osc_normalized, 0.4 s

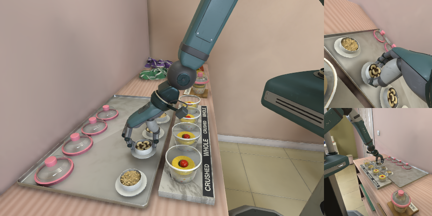R 197 536 39, 0 0 -100, 27 96 0, 48, tips 15 14 125, 21 77 125, 4 76 125. Base. Camera -215 596 375, 85 -25 -46, -30 -95 -2

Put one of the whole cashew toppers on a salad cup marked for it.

[-0.003, -0.003, 0.159, 0.000, 0.000, 0.000, 0.31, 0.000, 0.000, 0.000, 0.000, 0.000, 0.000, 0.000, 0.000, 0.000, 0.000, 0.000, 0.000]
